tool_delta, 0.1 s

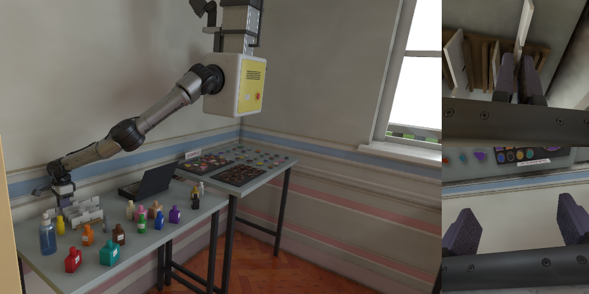R -9 34 1770, 0 100 0, -52 0 -86, 94. L -626 593 1066, 0 100 0, -75 0 66, 9. Base. Camera 1476, 2 26 97, 100 -7 0

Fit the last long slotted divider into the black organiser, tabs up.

R500500500 L500500500500500500493 B500500500
